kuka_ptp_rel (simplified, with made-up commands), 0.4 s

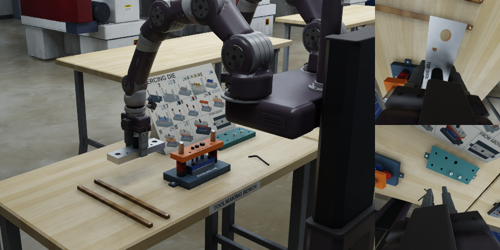R joints 8 37 30 89 0 24 -41, 454 -243 184, 0 0 -100, 54 -84 0, 24. L joints 2 45 45 62 -1 27 88, 491 205 111, 0 1 -100, 100 -1 0, 58. Torso joints 921. Base. Camera -702 1198 736, 66 -68 -33, -72 -69 0

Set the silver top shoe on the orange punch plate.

R: PTP_REL {A1 -0.03, A2 0.07, A3 -0.03, A4 -0.08, A5 -0.02, A6 0.06, A7 0.05}
L: PTP_REL {A1 -12.16, A2 -8.87, A3 2.00, A4 7.27, A5 0.80, A6 -0.51, A7 11.58}
L: GRIP(47.8)
